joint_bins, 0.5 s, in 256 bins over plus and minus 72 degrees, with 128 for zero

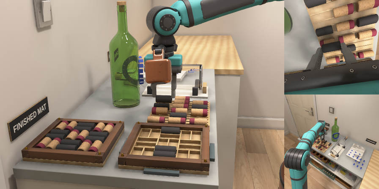R joints -38 18 86 0 76 -63, 670 474 80, 0 -1 -100, -98 -20 0, 49. Camera 338 1398 405, 38 -87 -32, -92 -39 -3

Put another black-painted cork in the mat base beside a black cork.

112 137 116 128 131 143 91
